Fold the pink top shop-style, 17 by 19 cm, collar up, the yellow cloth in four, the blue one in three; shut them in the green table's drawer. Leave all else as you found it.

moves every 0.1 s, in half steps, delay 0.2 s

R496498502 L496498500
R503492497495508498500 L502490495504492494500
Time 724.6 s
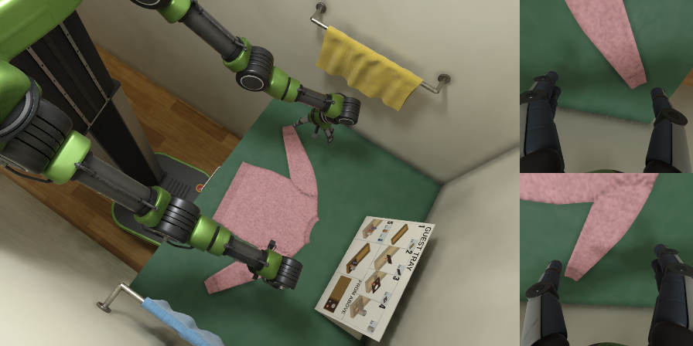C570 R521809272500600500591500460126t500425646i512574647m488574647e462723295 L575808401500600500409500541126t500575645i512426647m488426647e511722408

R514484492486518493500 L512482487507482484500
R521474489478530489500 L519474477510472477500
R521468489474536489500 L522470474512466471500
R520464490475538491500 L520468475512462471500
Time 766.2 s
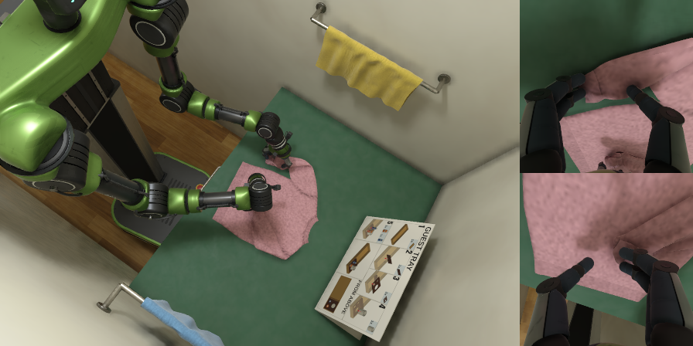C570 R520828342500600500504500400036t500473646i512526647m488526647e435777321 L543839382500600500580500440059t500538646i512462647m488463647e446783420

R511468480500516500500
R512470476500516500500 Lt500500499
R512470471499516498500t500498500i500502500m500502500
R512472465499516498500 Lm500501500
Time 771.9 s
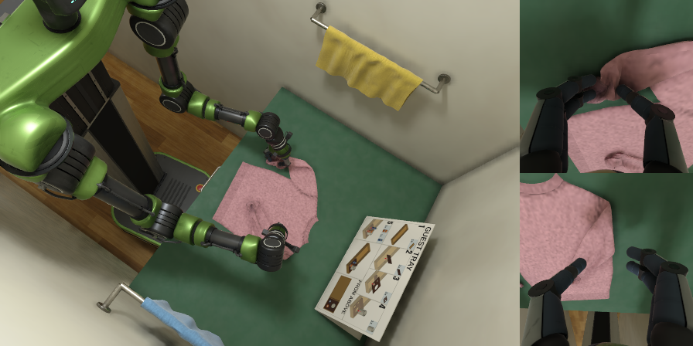C570 R534811294501600500459500409057t500462646i512537647m488536647e446771305 L543839382500600500580500440026t500522644i512479646m488479646e446783420

Lt500494498i500507498m500507498
Lt500499501i500503500m500503500
Lt500502503i500500501m500499502
hold
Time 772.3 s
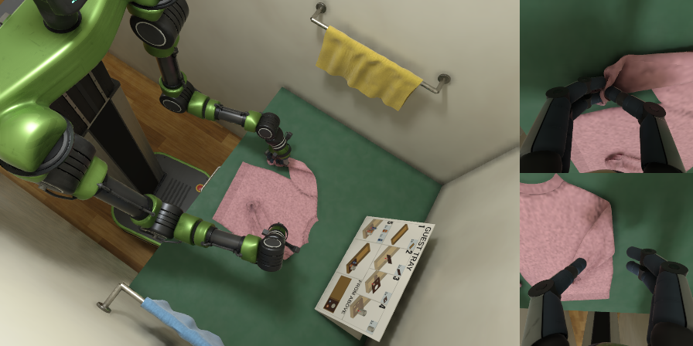C570 R534811294501600500459500409057t500462646i512537647m488536647e446771305 L543840383500600500580500440000t500506640i512491643m488492643e446783420

Lt500502502i500500501
Lt500499500i500503500m500502500
Li500502500
Lt500494498i500506499m500505499
Lt500492497i500507498m500506498
Lt500486493i500512495m500511495
Lm500512495
Lt500485492i500514494m500513495
Lm500514494
Lt500484492
Lt500484491i500515493
hold
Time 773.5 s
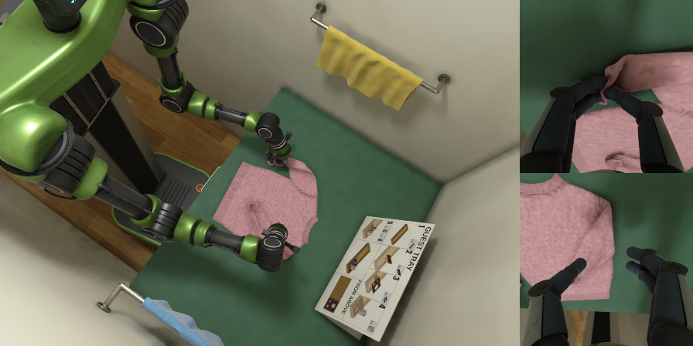C570 R534811294501600500459500409057t500462646i512537647m488536647e446771305 L543840383500600500580500440000t500505642i512493645m488494644e446783420

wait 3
L499498498
L499494498
L501488497
L503480497500502500500
L505472496
L506464493500504500500
L505458491500504500500
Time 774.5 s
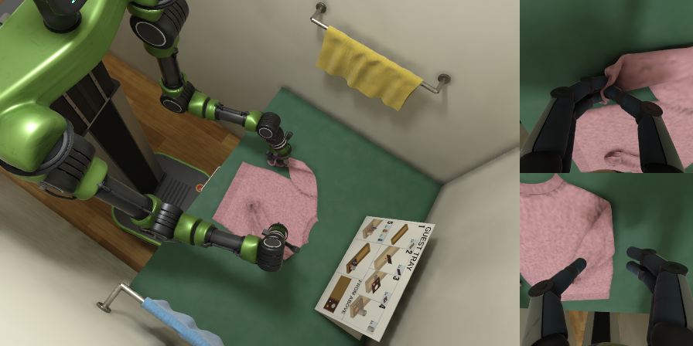C570 R534811294501600500459500409057t500462646i512537647m488536647e446771305 L543838382500600500580500440000t500505642i512493645m488494644e447783420

L504452490500504500500
L505448487500504500500
L505444485500504500500
L503440481500506500500
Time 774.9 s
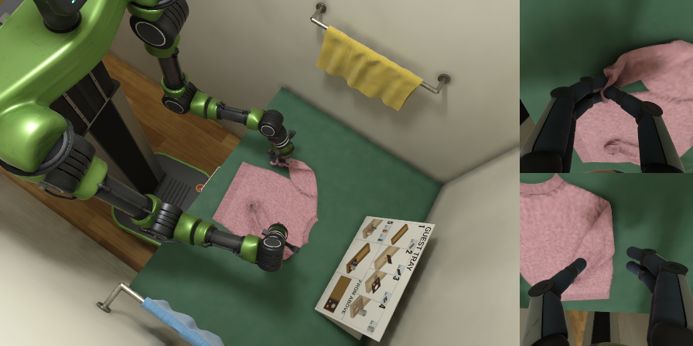C570 R534811294501600500459500409057t500462646i512537647m488536647e446771305 L544831381500600500578500438000t500505642i512493645m488494644e448783419

L500438478500506500500
L496440474500506500500
L492446471500506500500
L492458469500506500500
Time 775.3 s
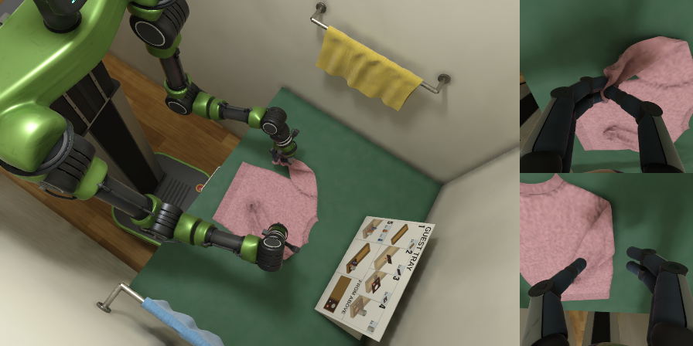C570 R534811294501600500459500409057t500462646i512537647m488536647e446771305 L545821377500600500576500435000t500505642i512493645m488494644e451783418

L488472466500506500500
L481488464500506500500
L476498462500506500500
L468506459500508500500
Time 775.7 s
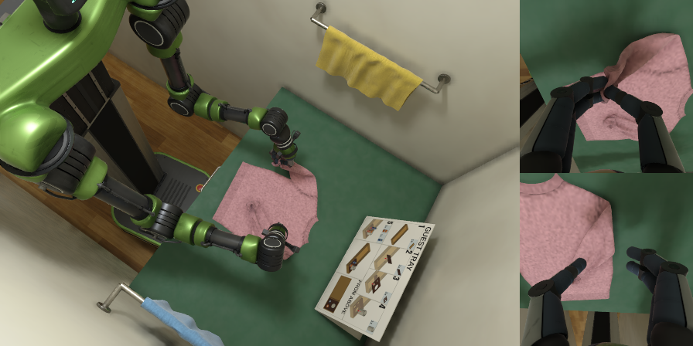C570 R534811294501600500459500409057t500462646i512537647m488536647e446771305 L544815372500600500574500433000t500505642i512493645m488494644e454782417

L465510456500508500500
L460514456498508501500
L460518456498508501500
L461520458498508501500
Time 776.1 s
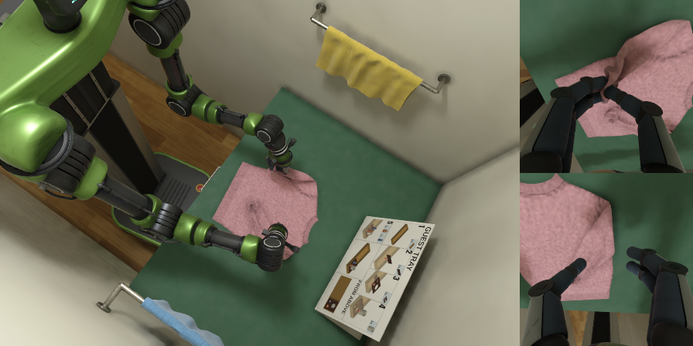C570 R534811294501600500459500409057t500462646i512537647m488536647e446771305 L539816365500600500571500430000t500505642i512493645m488494644e453783417

L464520459500506500500
L467524462500506500500
L468526463500506500500
L470530465500508500500
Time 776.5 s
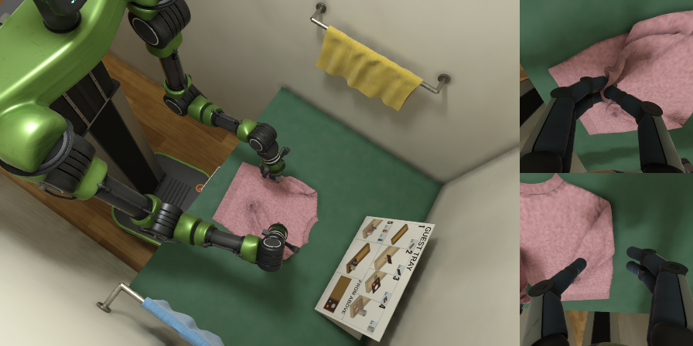C570 R534811294501600500459500409057t500462646i512537647m488536647e446771305 L533819358500600500568500427000t500505642i512493645m488494644e451783418

L471532466500508500500
L474536467
L475538469498506501500
L478538472497506499500
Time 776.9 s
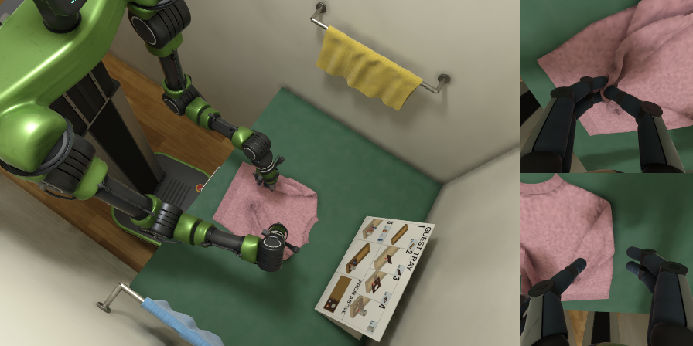C570 R534811294501600500459500409057t500462646i512537647m488536647e446771305 L528824352500600501565501424000t500505642i512493645m488494644e450783418

L480534478
L482530483500504500500
L486524486500504500500
L490516491
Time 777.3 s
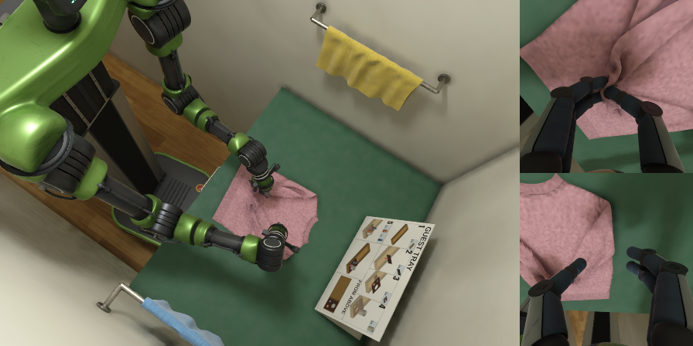C570 R534811294501600500459500409057t500462646i512537647m488536647e446771305 L525830348500600500563500422000t500505642i512493645m488494644e449783418

L495510493
hold
L497502499
hold
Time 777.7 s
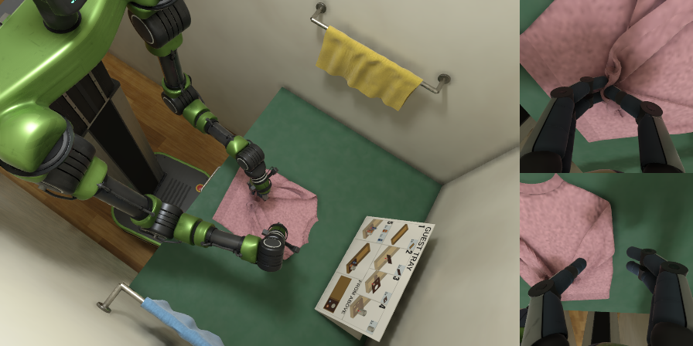C570 R534811294501600500459500409057t500462646i512537647m488536647e446771305 L523834346500600500562500421000t500505642i512493645m488494644e449783418

hold
L498504501
L497506499
L497510499
L497510499
L496506502t500490495i500510496m500509496
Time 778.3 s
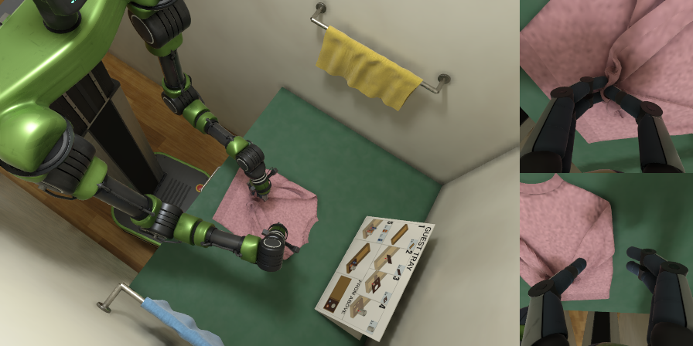C570 R534811294501600500459500409057t500462646i512537647m488536647e446771305 L523835346500600500562500421000t500505642i512493645m488494644e449783418

L495502504t500502501i500499500m500499500
L493500505t500511503i500491501m500491502
L492500507t500512504i500491502m500490502
L492498507t500515503i500488502m500488502
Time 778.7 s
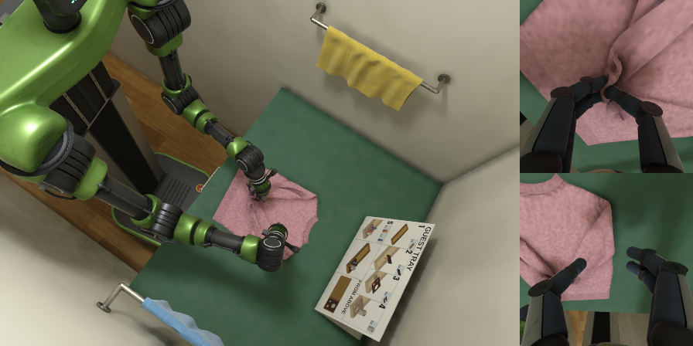C570 R534811294501600500459500409057t500462646i512537647m488536647e446771305 L523836346500600500562500421000t500506642i512493645m488493644e449783419

L493498509t500507501i500494501m500494501
L493498509t500506500i500494500m500494500
L492500507m500496500
L492500507t500505500i500495500m500495500
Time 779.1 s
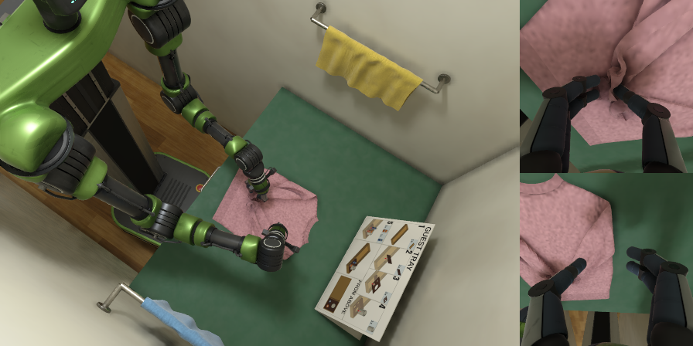C570 R534811294501600500459500409057t500462646i512537647m488536647e446771305 L522836347500600500562500421021t500520646i512482647m488482647e448783420

L492498507m500496500
L492496507
Rt500501500i500499500m500499500 L490492508
R500500500 L487488512
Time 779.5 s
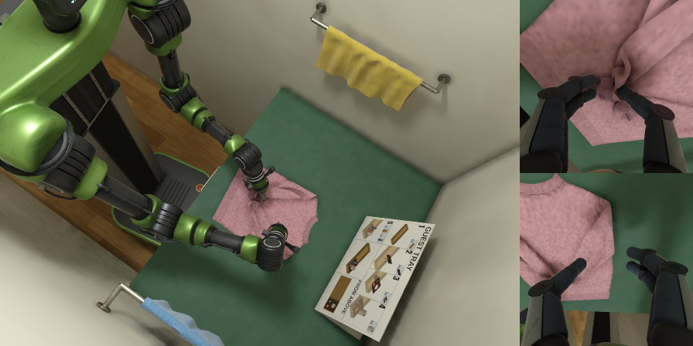C570 R534811294501600500459500409057t500462646i512537647m488536647e446771305 L521836348500600500562500421030t500524645i512477647m488477647e447783421

R502502499 L482482514500502500500
R504506498t500505499i500496499m500496499 L479476513500510500500
R506510498t500503500i500497500m500497500 L476468505500518500500
R509514494t500507499i500495499m500495499 L472464496500526500500
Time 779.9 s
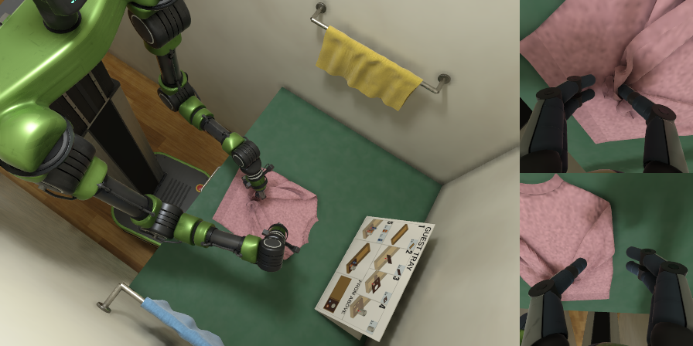C570 R534811294501600500459500409056t500463646i512536647m488536647e446771305 L519834350500600500562500421032t500525645i512476647m488476646e445783422

R510518494t500502500i500497500m500498500 L468462485500532500500
R511520491t500505499i500496500m500496500 L466464475500536500500
R513522490t500501500i500498500m500498500 L466468469500538500500
R513522490t500504500i500498500m500498500 L467476466500538500500
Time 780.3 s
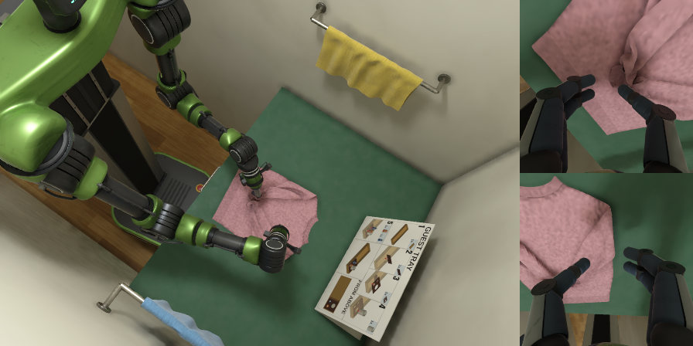C570 R535813293500600500459500409046t500468645i512532646m488532646e447770304 L515829349500600500551500414032t500525645i512476647m488476646e443783424

R514522492t500499500i500500501m500500501 L467484466500538500500
R512522493 L467490468500538500500
R514522492t500498500 L467494468500540500500
R514520492 L467498468498540501500
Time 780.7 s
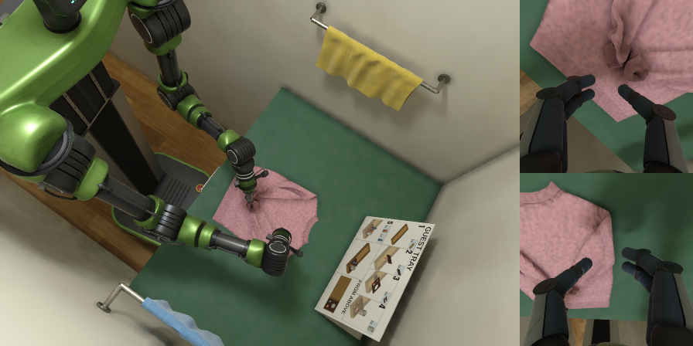C570 R538817291500600500459500409042t500471645i512530646m488530646e449769303 L510825344500600500531500405032t500525645i512476647m488476646e445783422

R514520492500500500500 L467500468499540503500
R511522491i500500499m500500499 L467502468501538502500
R511522491 L467502468500538500500i500499500m500499500
R513522490 L467502468500538500500
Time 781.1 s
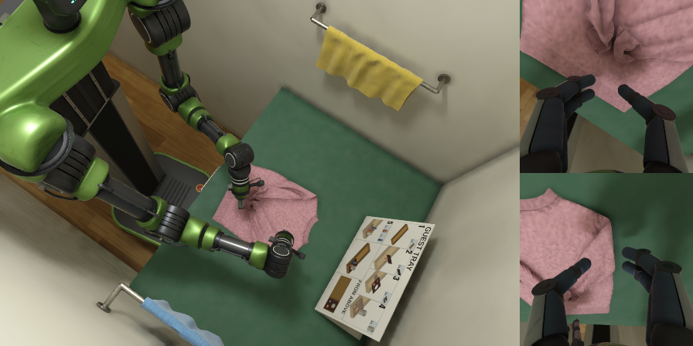C570 R540821290500600500459500409044t500469645i512530647m488530647e451767302 L505824339500600500509500400032t500525645i512476647m488476646e447783421

R514520492 L467504466498540501500
R512520493 L469506465498540501500
R514520492 L468508463500540500500
R512518493 L466512464500540500500
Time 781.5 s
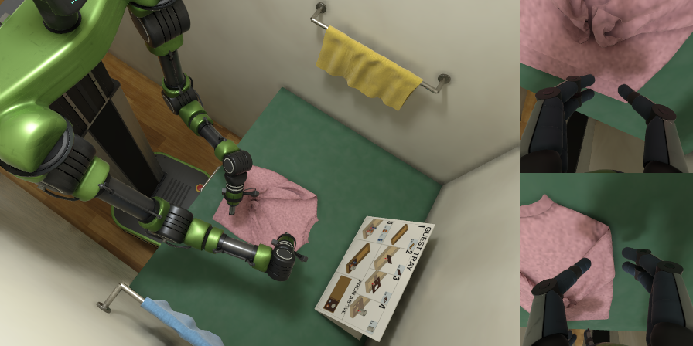C570 R543824288500600500459500409044t500469645i512530646m488530646e454765301 L500825334500600500490500401033t500525645i512476647m488475646e449783418

R509516494 L468514463500538500500
R507510495 L468514463498536501500
R503506497 L471516466500534500500
L475514469500530500500
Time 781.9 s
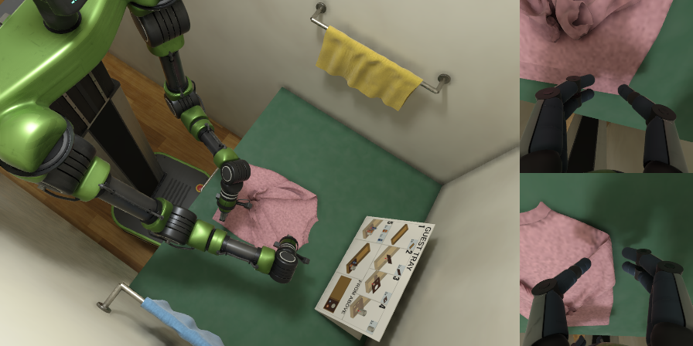C570 R545828287500600500459500409044t500469645i512530646m488530646e457763300 L495827328500600500467500406033t500525645i512475647m488475646e451782414

L479512476500524500500t500501500
L484510483499518503500
L489506489498512501500
L494504496
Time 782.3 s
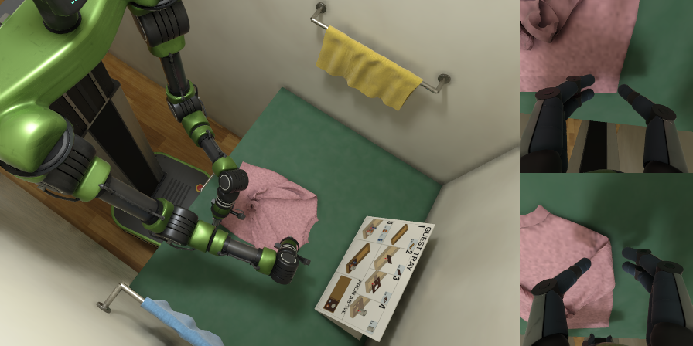C570 R546829286500600500459500409044t500469645i512530646m488530646e458762299 L490829322501600500450501413033t500525645i512475647m488475647e453782410

hold
hold
hold
R499500503 L498500501
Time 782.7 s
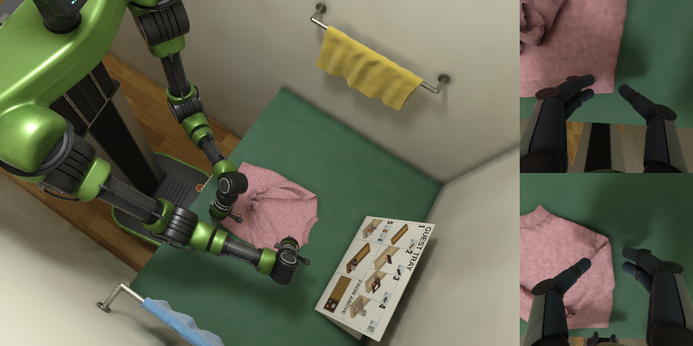C570 R546829286500600500459500409044t500469645i512530646m488530646e458762299 L489830320500600500444500417034t500526645i512475647m488475647e454782409

R500504504 L496502502502500499500
R499506507 L496506502
R497510508502500499500 L494510502504500498500
R496516510 L493514503506500498500
R496520510502500499500 L491518504505500496500
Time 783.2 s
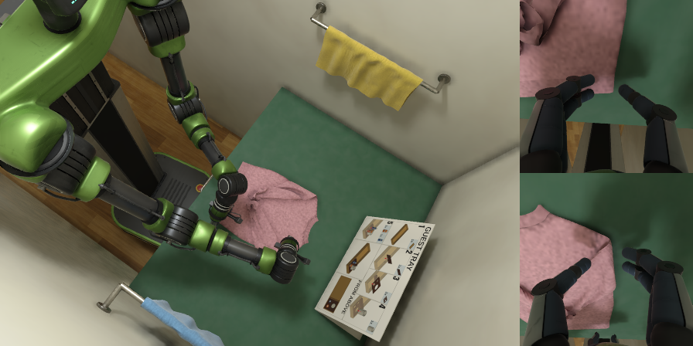C570 R546830287500600500459500409044t500469645i512530646m488530646e458762299 L489831320500600501444501417034t500526645i512475647m488475647e454782409

R498524512504500498500 L493522503505500496500
R497526510 L493524505505500496500
R499526507 L495524504505500496500
R498526505502500499500 L496524502
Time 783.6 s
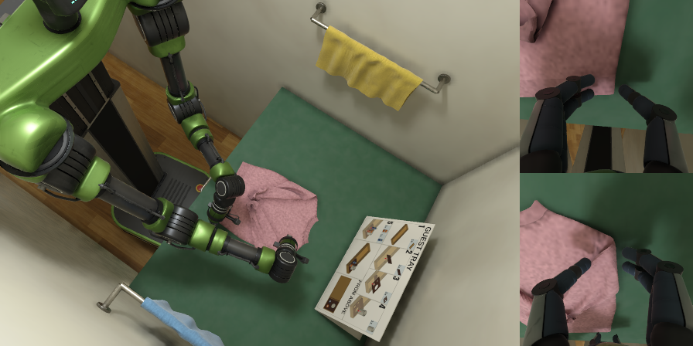C570 R546834288501600502459502409044t500469645i512530646m488530646e458762300 L488834321502600503444504417034t500526645i512475647m488475646e454782409

R499522503 L498520501
R498518501 L498516501502500499500
R498514501 L498512501
R498508501 L498508501
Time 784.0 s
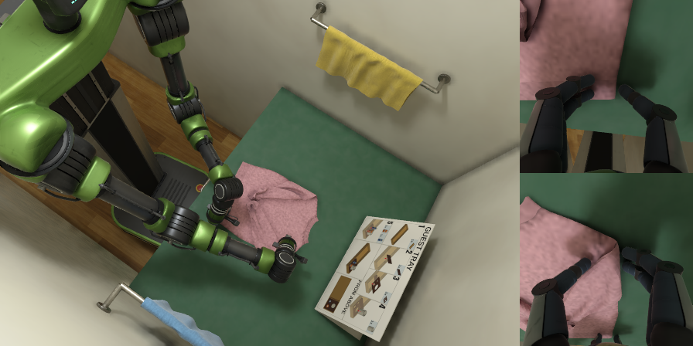C570 R546838289501600503459503409044t500469645i512530646m488530646e459762299 L487838321504600505444506417034t500526645i512475647m488475647e454782408

hold
Rt500500501i500500501m500500501
hold
Lt500501501
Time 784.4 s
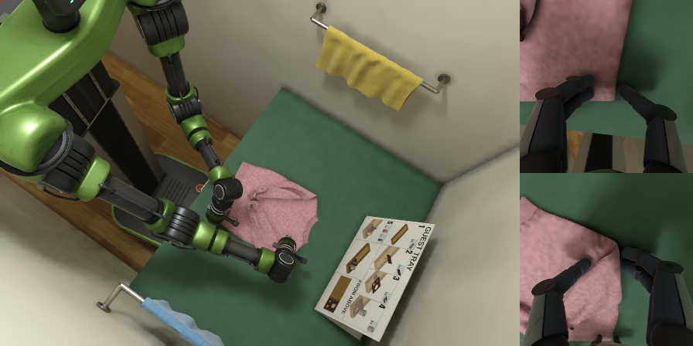C570 R546839289501600503459503409044t500469645i512530646m488530646e459761299 L487839321504600505444507417033t500525645i512475647m488475647e454782408

hold
Rt500499500 Lt500502501
Rt500503499i500498500m500498500 Lt500499500i500502500m500501500
R499504503t500507498i500496499m500496499 L502504504t500495499i500505499m500505499
R500504504t500512497i500492498m500491498 L502504506t500489497i500510498m500509498
R500504506t500518495i500486497m500486497 L503504507t500481493i500515495m500515495
R499502509t500515495i500486497m500486497 L503502507t500482493i500514495m500514495
R499500509t500512496i500488498m500488498 L500498506t500488496i500511497m500511497
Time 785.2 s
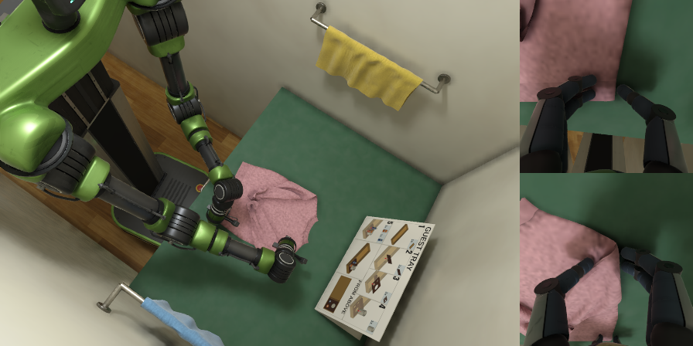C570 R546839288501600502459503409039t500473645i512529646m488529646e460761299 L487839321504600505444506417030t500524645i512478646m488477646e454782408

R499498507t500505500i500494500m500494500 L500498506t500494499i500507499m500507499
R498498505t500499502i500499501m500499501 Lt500498501i500503500m500503501
R498498505t500497503 L502498504i500503500m500502501
R500498506i500501501m500501501 L502498504t500501502i500501501m500501501
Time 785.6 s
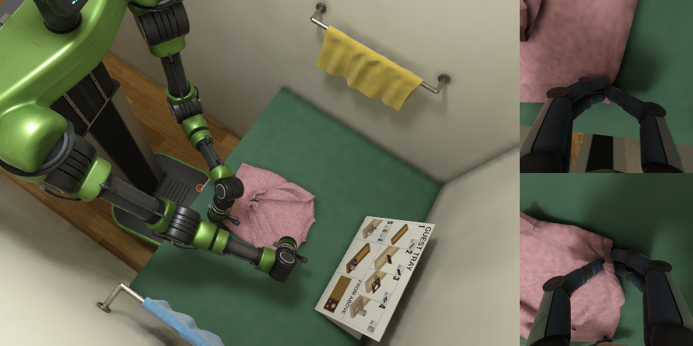C570 R546840290501600503459503409007t500490640i512513643m488513643e460761299 L488840322504600506444507417000t500505639i512493642m488492642e454782409

Rt500498502i500501501m500501501 L502498506t500499501i500502500m500502500
R500498506t500496502i500503502m500503502 Lt500500501i500501500m500501500
R500500506 L500500506t500495499i500504499m500504499
R500500506t500501500i500499500m500499500 L502500506t500496499
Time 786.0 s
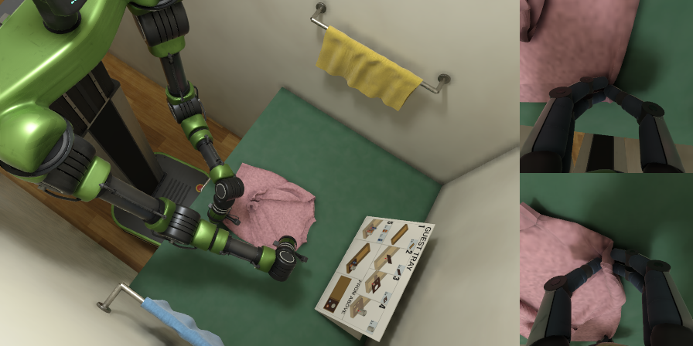C570 R546840290501600503459503409010t500487643i512514644m488514645e460761300 L488840322504600506444507417000t500506640i512494643m488493643e453782409

R500502506t500507498i500495499m500494499 L502500506t500490496i500509497m500509497
R500502506t500513495i500490497m500489497 Lt500490495i500510496
Rt500518491i500485494m500484494 Lt500487493i500512495m500512495
R500500506t500515493i500487495m500486495 L500498504t500487493i500512495m500512495
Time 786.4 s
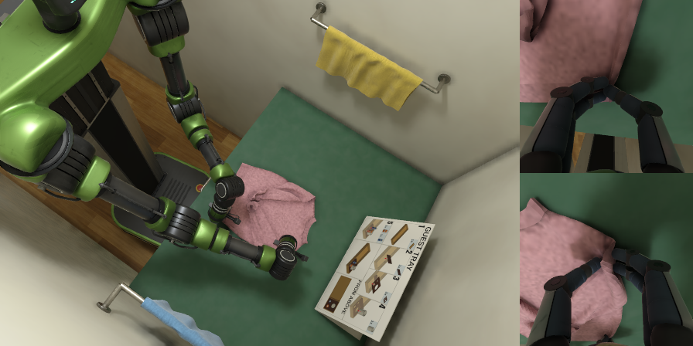C570 R547839291501600503459503409012t500487644i512515645m488515646e460761300 L489840323504600506444507417000t500504641i512495644m488494644e453782409

Rt500513494i500489496m500487495 Lt500487493
R500498506t500512494m500488495 L499500503t500487493i500512494
Rt500514493i500488495m500486494 Lt500487493i500512494m500511495
R500500506m500485494
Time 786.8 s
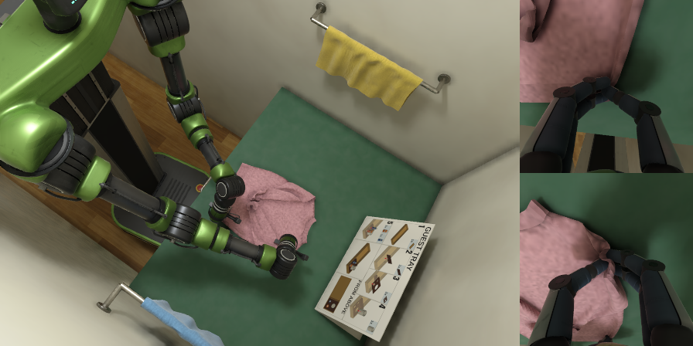C570 R547840292501600503459503409000t500495641i512508643m488510644e460761300 L489839323504600506444507417000t500502640i512497644m488497643e453782410

Ri500488495 Lt500486492i500513494m500512494
hold
Rt500515492
Ri500487494m500485493
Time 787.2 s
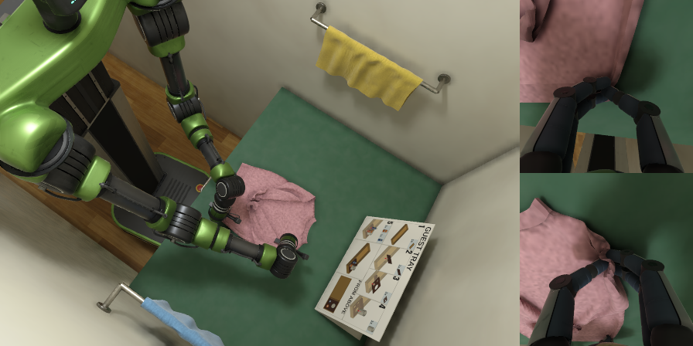C570 R547840292501600503459503409000t500495641i512508644m488510645e460760300 L489840323504600506444507417000t500502640i512497644m488497644e453782409

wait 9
R499498503 L499498503
R499494503 L499496503
R497488503 L502492504
R497484503 L502488504
R500478504 L500484506
R500474506 L500480506
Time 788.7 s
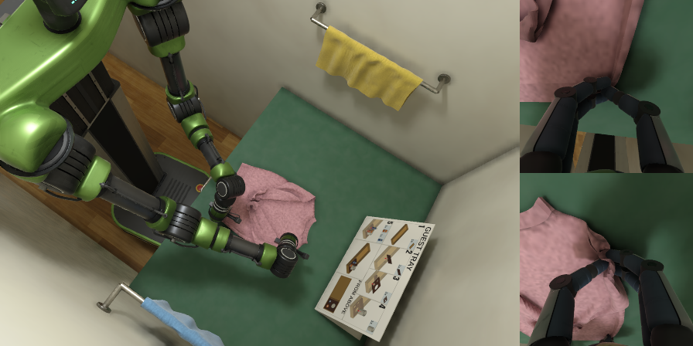C570 R547839293501600503459503409000t500495641i512507644m488510645e460761301 L489839324504600506444507417000t500501640i512498644m488497644e453782410

R501472508 L501480508498498501500
R502472510 L502480510496496502500
R505474511497500499500 L503482512494494502500
R506476515 L503482512494492502500
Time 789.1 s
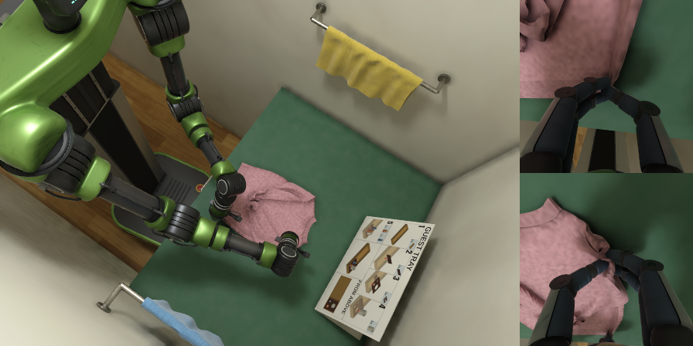C570 R548835293501600503459503409000t500495641i512507644m488509645e459762301 L489836325503600506445507417000t500501640i512498644m488497644e453782410

R508476519496500502500 L503484514495492504500
R506478521 L503486514495492504500
R508480519496500502500 L503488514494492502500
R507484517 L503490512496494502500
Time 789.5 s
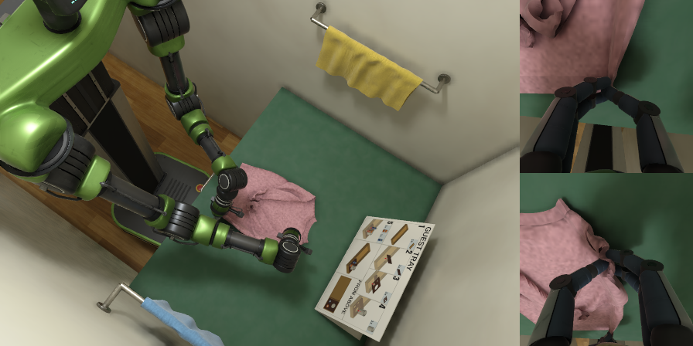C570 R549832295501600502459502409000t500495641i512507644m488509645e459762302 L490834326502600503448503415000t500501640i512498644m488497644e452782412

R505488513
R503492512 L500496506498498501500
L500498504
hold
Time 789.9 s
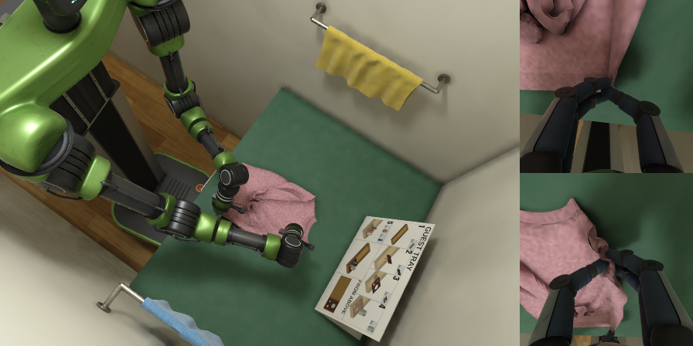C570 R550829298500600500459500409000t500495641i512507644m488509645e460762304 L491832328500600501451501413000t500501640i512498644m488497644e451782414

hold
hold
R501498502 L499498503500498500500
R502498506 L500498504
R505498511 L501500508500496500500
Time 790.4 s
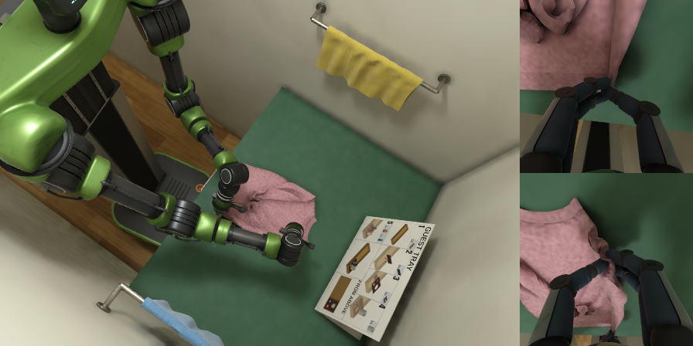C570 R550829299500600500459500409000t500495641i512507644m488509645e460762304 L491832328500600500451500413000t500501640i512498644m488497644e451783415

R505498517 L503500512500496500500
R506498521 L504502516500494500500
R510500524 L505502517500492500500
R510504524 L507504517500492500500
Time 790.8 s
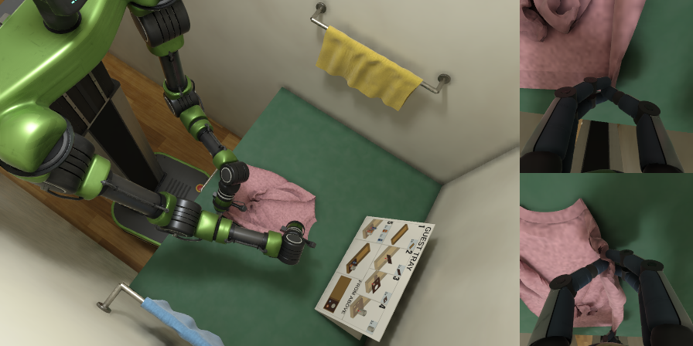C570 R551829300500600500459500409000t500495641i512507644m488509645e460761305 L491832330500600500453500412000t500501640i512498644m488497644e450783416

R509508522 L507508517500494500500
R508512519 L506512515500494500500
R505518517 L503514514
R506520515 L503516512500496500500
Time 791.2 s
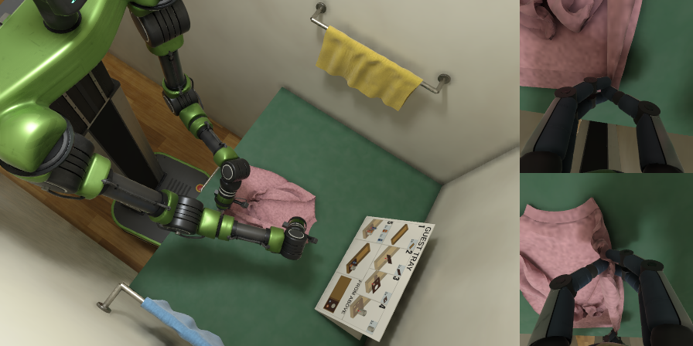C570 R553830304500600500459500409000t500495641i512507644m488509645e462760306 L493833332500600500457500410000t500501640i512498644m488497644e449783417

R503522514 L504516509
R502516510 L503512507
R500512506 L502508504499498498500
R499506503 L499504503
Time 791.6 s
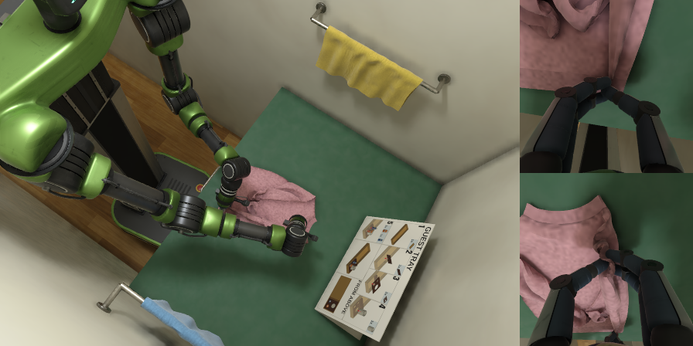C570 R554833307500600500459500409000t500495641i512507644m488509645e464759307 L494836334499600500459500409000t500501640i512498644m488497644e448783419

hold
hold
hold
hold
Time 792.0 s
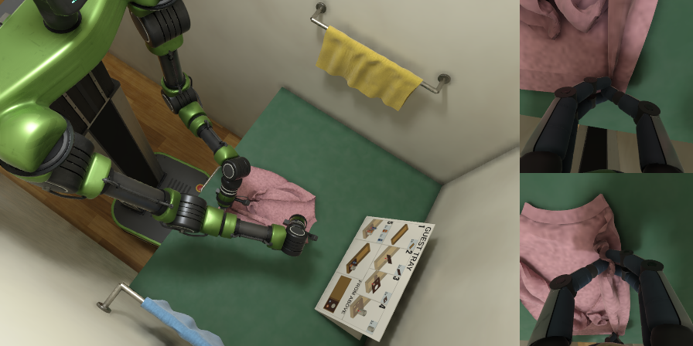C570 R555835307500600500459500409000t500495641i512507644m488509645e465758307 L494836334500600500459500409000t500501640i512498644m488497644e448783419

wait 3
R499498498
R498496494 L499500503
R498494490 L500500506
R498492486 L501500508
R500494483 L499500509
R500496483 L500500511
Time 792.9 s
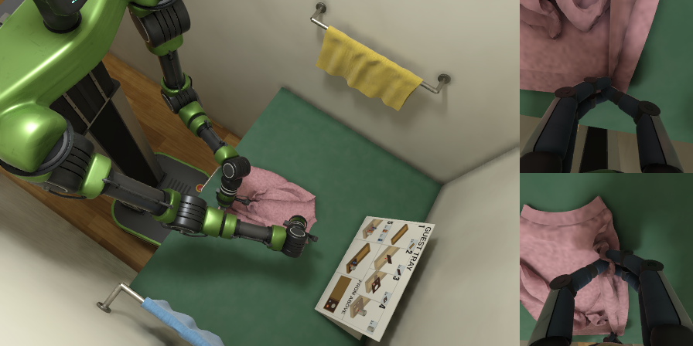C570 R555834306500600500459500409000t500495641i512507644m488509645e465758307 L494837335500600500459500409000t500501640i512498644m488497644e448783419

R498502486 L500502511
R499508487 L502502510
R498510490 L501500508
R498510494
